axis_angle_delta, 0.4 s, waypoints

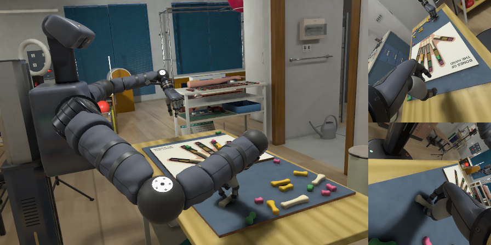R 462 -284 26, 18 10 -98, -49 87 0, 6, tips 15 32 124, 15 62 126, 6 44 74, -10 40 66, -22 39 60. L 520 410 162, 0 0 -100, -24 97 0, 20, tips 15 -23 125, 15 -71 126, 7 -44 74, -10 -41 66, -21 -39 60. Base. Camera 86 -1029 463, 31 92 -23, 94 -34 -8

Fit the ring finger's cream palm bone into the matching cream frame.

right position: 0.0 0.0 0.6; gripper: 0.0; thumb: 0.1 0.9 -0.3; index: 0.1 -1.0 -0.4; middle: 0.0 0.0 -0.3; ring: 0.0 0.0 -0.3; little: 0.1 0.0 -0.3
left position: 0.0 0.0 0.0; gripper: 2.0; thumb: 0.0 0.0 0.0; index: -0.1 -0.1 0.0; middle: 0.0 0.0 0.0; ring: 0.0 0.0 0.0; little: 0.0 0.0 0.0
base: 0.0 0.0 0.0
